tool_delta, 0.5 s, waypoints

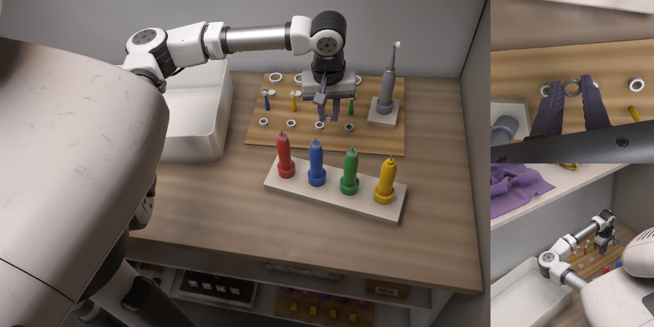R 88 691 660, 1 100 0, -100 1 8, 20. Base. Camera 800, -12 78 61, 99 16 0

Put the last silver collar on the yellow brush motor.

R633414419500501528481 B500500500
